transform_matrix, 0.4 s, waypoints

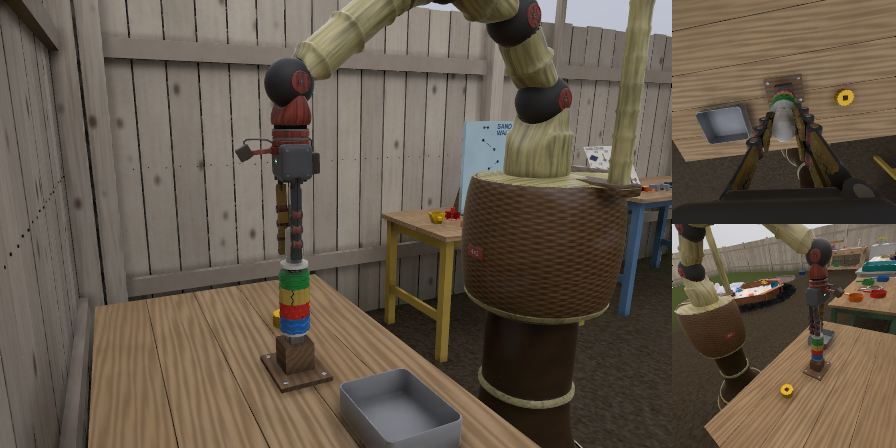R 728 181 246, 0 0 -100, -2 -100 0, 30. Camera 937 979 474, -33 -92 -22, -94 34 0
matrix: 1.000 -0.025 -0.004 0.728 -0.025 -1.000 0.005 0.181 -0.005 -0.005 -1.000 0.246; gripper: 0.030

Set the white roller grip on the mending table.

matrix: 1.000 0.017 -0.006 0.722 0.017 -1.000 0.001 0.184 -0.006 -0.001 -1.000 0.276; gripper: 0.019
